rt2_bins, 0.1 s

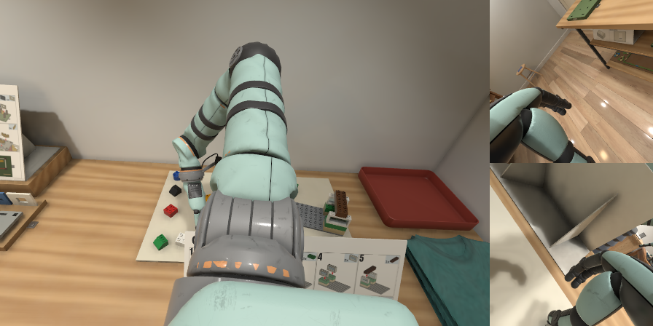R 167 -502 900, 0 1 -100, -32 95 1, 43, tips 13 12 104, 20 67 105, 5 67 106. L 307 152 921, -5 0 -100, -100 0 5, 81, tips 13 10 103, 18 -89 104, 3 -89 105. Base. Head -84 38. Camera 34 -88 1446, 4 -78 -62, -99 -11 7

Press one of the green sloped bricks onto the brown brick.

0 145 132 125 127 126 149 119 128 128 128 128 128 128 128 128 128 128 128 128 128 128 128 0 128 128 128 128 128 128 128 128 128 128 128 128 128 128
